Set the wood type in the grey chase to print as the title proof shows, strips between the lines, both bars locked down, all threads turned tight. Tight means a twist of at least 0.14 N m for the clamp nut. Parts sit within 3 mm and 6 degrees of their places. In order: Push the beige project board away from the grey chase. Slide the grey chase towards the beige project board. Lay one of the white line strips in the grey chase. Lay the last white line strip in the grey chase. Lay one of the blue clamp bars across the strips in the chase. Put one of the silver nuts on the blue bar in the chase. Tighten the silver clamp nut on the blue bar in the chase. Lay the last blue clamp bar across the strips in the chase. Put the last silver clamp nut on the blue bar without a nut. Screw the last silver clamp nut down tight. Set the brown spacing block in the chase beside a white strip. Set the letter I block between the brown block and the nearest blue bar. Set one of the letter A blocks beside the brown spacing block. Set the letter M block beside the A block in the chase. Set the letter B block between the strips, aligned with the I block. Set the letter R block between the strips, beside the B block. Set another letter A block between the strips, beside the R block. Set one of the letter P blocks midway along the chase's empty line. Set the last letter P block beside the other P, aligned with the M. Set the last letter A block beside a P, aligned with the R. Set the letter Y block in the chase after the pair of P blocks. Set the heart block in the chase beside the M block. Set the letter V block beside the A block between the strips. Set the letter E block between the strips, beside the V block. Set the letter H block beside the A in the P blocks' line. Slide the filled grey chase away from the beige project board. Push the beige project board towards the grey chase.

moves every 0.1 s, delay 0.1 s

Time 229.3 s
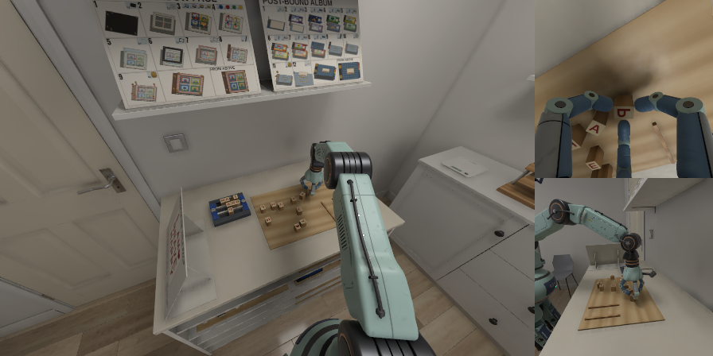C541 R563671425500600500581500441033t500475633i521512633m479512633e557573346

hold
Rt500505500i496497500m505497500
hold
Rt500505500i496497500
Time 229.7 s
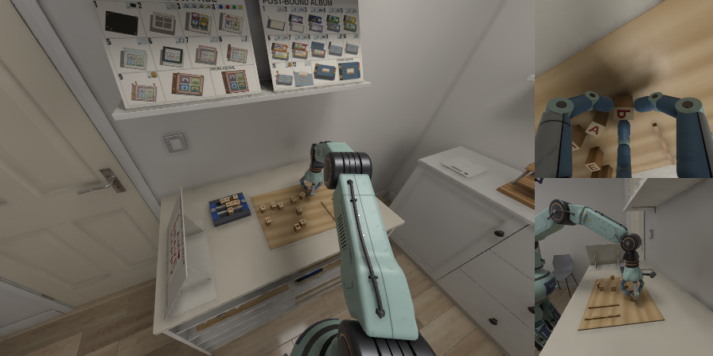C541 R563671425500600500581500441029t500477633i519511633m481511633e557574346

Rt500500499i499500499m501499499
Rt500502498i495498497m505497496
Rt500505496i492496494m509495494
Ri492495495m509495494
Rt500502499i496498498m505497498
Rt500503498m505497497
Rt500504498i494497497m506497497
Rm507496497
R500500500t500505497i493496496m507496496
R500496500500499500500i492496496m508495495
R499490500500495500500
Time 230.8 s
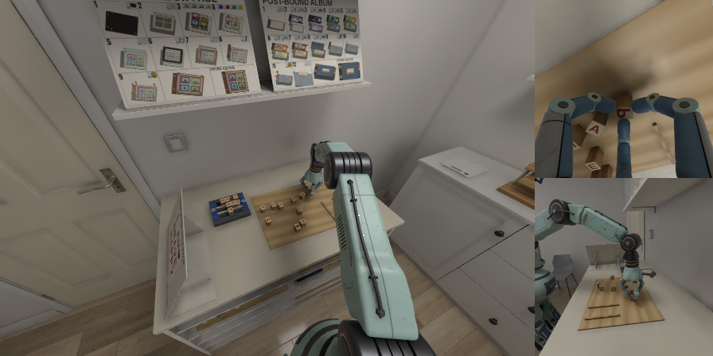C541 R563671425500600500581500441025t500479632i518510632m483510632e557573346

R493477498501482500500t500506497i491495495m509495495
R485467495501468500500
R474470491501458499500
R465480487501453499500
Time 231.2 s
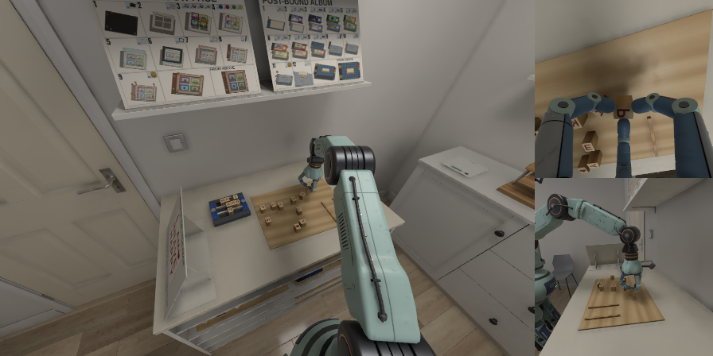C541 R559662424499600501594501465025t500479632i517510632m483510632e555566343

R460489486501451499500
R461496487501451500500
R463499487501450500500
R465499487501450499500
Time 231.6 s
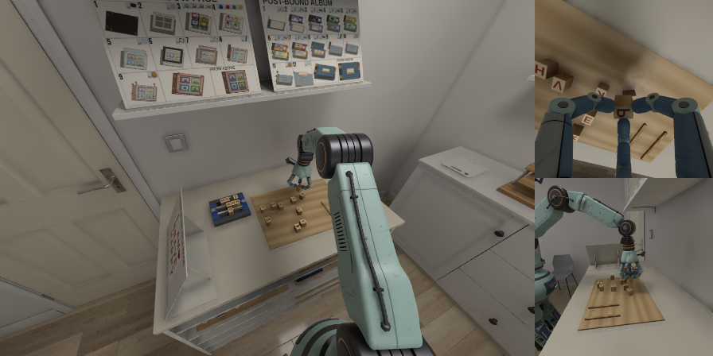C541 R543656418499600502593500538025t500479632i517510632m483510632e546556339

R465500488502450499500
R466500488502451499500
R467500488501451498500
R468500489501451498500
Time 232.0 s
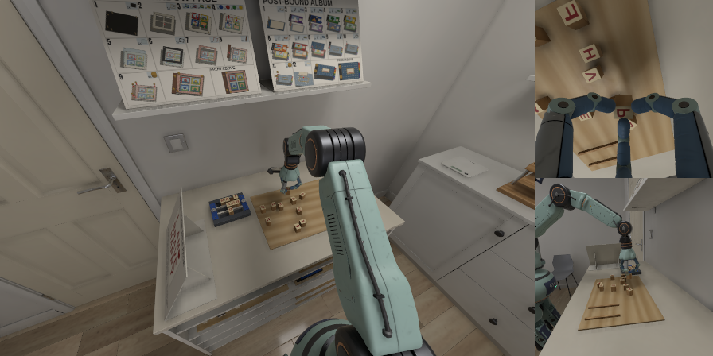C541 R528656413499600504541497591025t500479632i517510632m483510632e539552335

R468500489501450499500
R468500489502451499500
R468500488502451498500
R469500488502451498500
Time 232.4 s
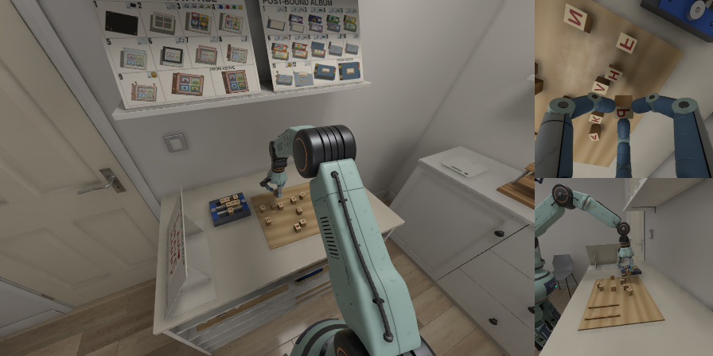C541 R513656408498600505466495594025t500479632i517510632m483510632e532550332

R468500489502450498500
R468500489502451497500
R467500488502450497500
R466500488502450497500
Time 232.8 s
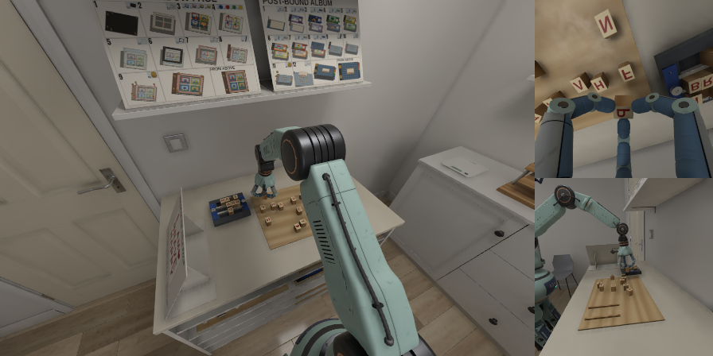C541 R497656402498600506407496536025t500479632i517510632m483510632e524548328

R465500488503450497500
R465500488503450497500
R464500487503450497500
R462500486503451496500
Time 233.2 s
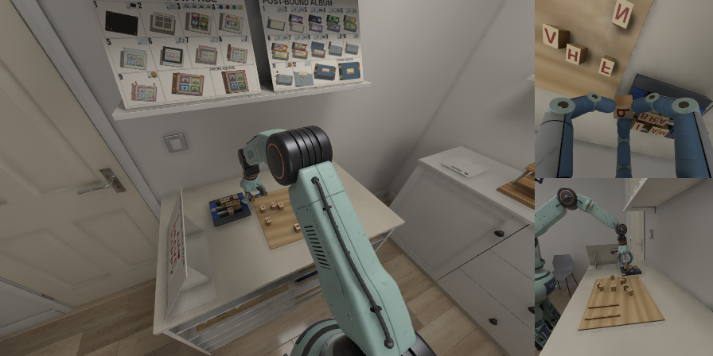C541 R484656397497600508405500470025t500479632i517510632m483510633e518548326

R459501485503451496500
R457502485502452496500
R460504486502457496500
R464506488502464497500i492494494m509494494
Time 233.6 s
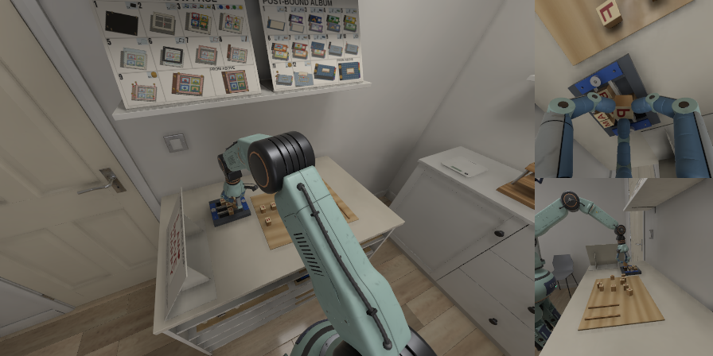C541 R466656391497600509451507413025t500479632i517510632m483510633e510550323

R477508491502476499500
R490507496501488500500
R497504499
R500502500500499500500
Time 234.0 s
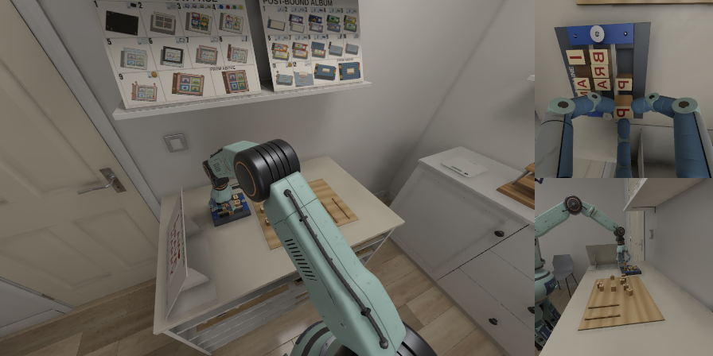C541 R455659387496599510488510401025t500479633i518510632m483510632e504554321

R500500500
hold
hold
hold
R500504501
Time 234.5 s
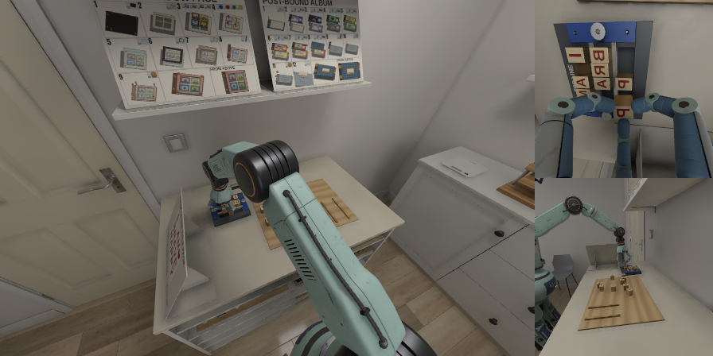C541 R455660387496599510489510401025t500479633i518509632m483510632e504554321

R500507501501501501500
R500509501
R502508500
R502508500
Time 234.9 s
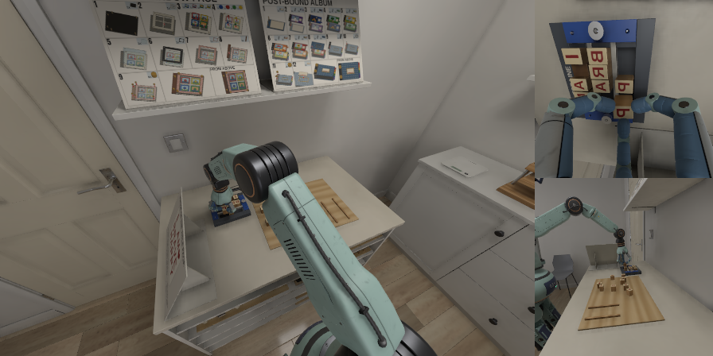C541 R455663387496599511488510401025t500479633i518509632m483510632e504555322

R502507501
R502507501
R501506500
R501503499
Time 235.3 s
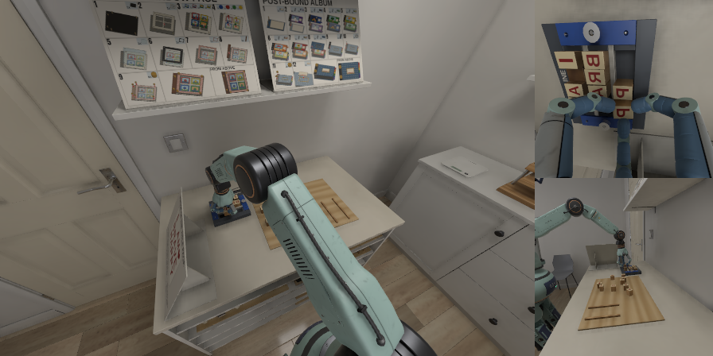C541 R456666387496599511488510401025t500478633i518509632m483510632e503556323

R501501499
R500502500498500499500
R499503501495500498500
R499504503494501497500
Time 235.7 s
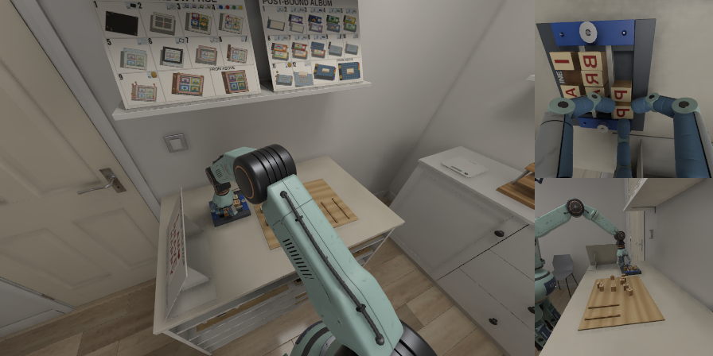C541 R456667387497600509488508401025t500478633i518509632m483509632e503557323

R499504503494500497500
hold
hold
hold
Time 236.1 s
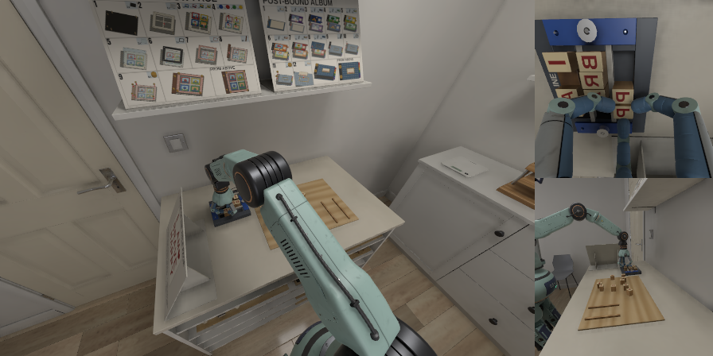C541 R456668388500600502488502401025t500478633i518509632m483509632e502563326

Rt500507495i492494495m508494494
Rt500506497i494496497m506496496
Rt500502499i498498499m502498499
Rt500499500i501501500m499501500
